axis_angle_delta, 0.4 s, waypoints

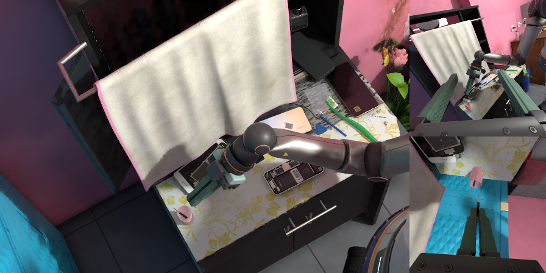R 551 -90 134, 57 48 -67, -68 74 -5, 4. L 403 156 350, 5 -100 -7, -97 -3 -24, 80. Camera 221 357 1518, 23 -39 -89, -95 -29 -12

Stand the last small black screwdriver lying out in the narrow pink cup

right position: 3.0 -0.6 -0.3; rotation: 0.89 0.03 -0.45 13.3; gripper: 0.0
left position: 0.0 0.0 0.0
